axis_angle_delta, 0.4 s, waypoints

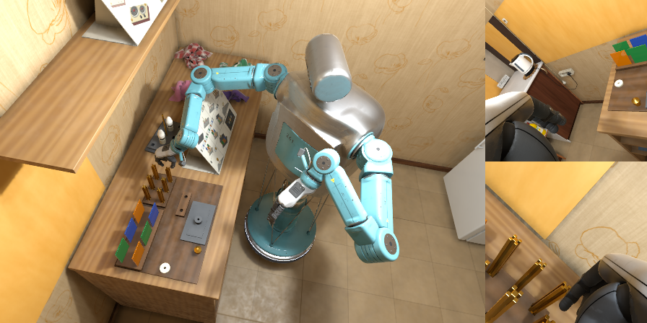R 527 -354 156, 0 0 -100, 64 -77 0, 16, tips 15 25 124, 15 69 125, 6 43 74. L 376 171 387, 0 0 -100, -100 0 0, 96, tips 15 12 123, 21 -106 124, 4 -106 125. Base. Camera 807 391 1271, -41 -41 -82, -77 63 7

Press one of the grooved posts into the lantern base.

right position: 0.2 -0.1 -1.2; rotation: 0.50 -0.66 -0.56 0.1; gripper: 1.7; thumb: 0.0 0.0 0.0; index: 0.0 0.0 0.0; middle: 0.0 -0.1 0.0
left position: 0.0 0.0 0.0
base: 0.0 0.0 0.0
